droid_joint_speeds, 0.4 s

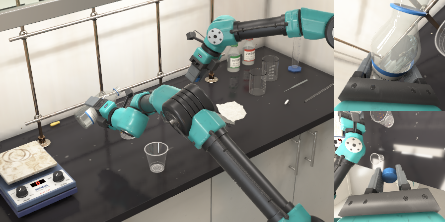R joints -30 34 80 -7 49 -161, 679 20 281, 31 39 -87, 25 -91 -32, 32. L joints -4 49 75 25 -35 71, 903 283 156, 98 16 -9, -2 -37 -93, 69. Camera -581 1095 1123, 69 -52 -51, -62 -79 -3

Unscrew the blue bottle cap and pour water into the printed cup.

[0.00, 0.00, 0.00, 0.00, 0.00, 0.00, 0.74, 0.02, 0.01, 0.06, -0.12, -0.12, -0.27, 0.33]
